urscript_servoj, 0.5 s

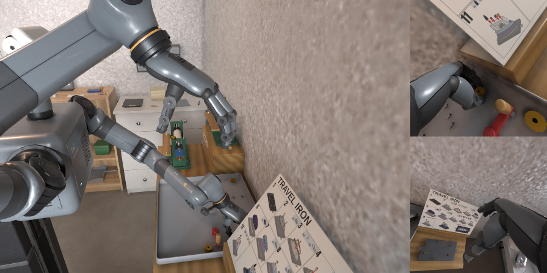R joints 38 122 11 120 111 -97 62, 413 -331 590, 0 0 -100, 91 -42 0, 96, tips 17 -13 122, 29 106 123, 6 107 125, -18 107 121. L joints 45 15 -62 78 22 -57 44, 607 -89 35, 0 0 -100, -89 45 0, 18, tips 17 -30 123, 25 -64 124, 6 -64 124, -13 -42 57. Torso joints 755. Base. Camera 340 -730 775, 20 88 -44, 97 -22 1
servoj([0.6698, 2.1271, 0.1868, 2.0876, 1.9319, -1.6854, 1.0747]) # right
rq_move(0) # right
set_thumb([0.017, -0.013, 0.122]) # right
set_index([0.029, 0.106, 0.123]) # right
set_middle([0.006, 0.107, 0.125]) # right
set_ring([-0.018, 0.107, 0.121]) # right
servoj([0.7847, 0.2615, -1.0831, 1.3540, 0.3766, -0.9942, 0.7738]) # left
rq_move(208) # left
set_thumb([0.017, -0.030, 0.123]) # left
set_index([0.025, -0.064, 0.124]) # left
set_middle([0.006, -0.064, 0.124]) # left
set_ring([-0.013, -0.042, 0.057]) # left
set_torso([0.755])
set_base([0.000, 0.000, 0.0000])

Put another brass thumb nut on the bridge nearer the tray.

servoj([0.6745, 2.1231, 0.1828, 2.0894, 1.9291, -1.6877, 1.0755]) # right
servoj([0.6656, 0.4712, -0.9753, 1.7030, 0.3074, -1.2331, 0.9354]) # left
rq_move(247) # left
set_thumb([0.018, -0.042, 0.120]) # left
set_index([0.024, -0.058, 0.122]) # left
set_middle([0.006, -0.059, 0.122]) # left
set_base([0.000, 0.000, -0.0003])
